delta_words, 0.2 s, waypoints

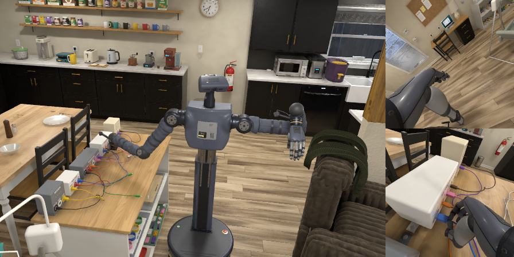R -625 1168 2046, -40 92 -1, 13 7 99, 0, tips 16 38 106, 19 53 108, 7 45 63, -10 43 57, -22 42 51. L 532 727 1336, 0 100 0, 12 0 99, 96, tips 15 12 123, 21 -106 124, 4 -106 125, -13 -107 122, -28 -104 102. Base. Camera 1198, 2 42 91, 100 -4 0

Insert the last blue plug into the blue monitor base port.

R left 17 up 2 tipaway 1 open 1t503509496i502491495m500500500r500500500l501499501 L left 4 up 1 tipaway 0 B499500500
